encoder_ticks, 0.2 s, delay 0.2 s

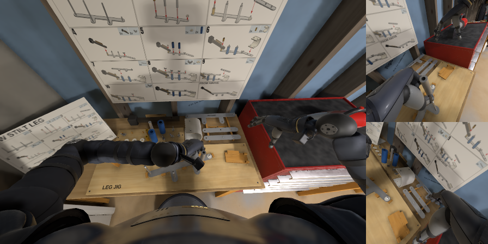R joints -28 58 31 127 75 -68 -6, 384 -360 249, -1 9 -100, 91 42 3, 96, tips 15 -12 123, 21 106 124, 4 106 125, -13 107 122, -28 104 102. L joints 49 26 -86 132 23 -69 79, 306 -90 209, -20 -37 -91, -85 53 -3, 4, tips 16 -33 124, 16 -59 126, 6 -45 63, -10 -42 56, -22 -42 51. Torso joints 850. Base. Camera 124 -4 720, 59 -3 -80, -4 -100 0
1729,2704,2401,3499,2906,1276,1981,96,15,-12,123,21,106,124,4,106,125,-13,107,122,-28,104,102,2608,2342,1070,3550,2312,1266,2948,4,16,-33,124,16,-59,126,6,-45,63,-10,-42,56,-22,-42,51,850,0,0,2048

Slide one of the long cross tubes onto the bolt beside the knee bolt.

1729,2704,2401,3499,2906,1276,1981,96,15,-12,123,21,106,124,4,106,125,-13,107,122,-28,104,102,2601,2341,1064,3538,2304,1271,2943,0,19,-50,118,19,-42,120,6,-45,63,-11,-43,56,-22,-42,51,850,0,0,2048
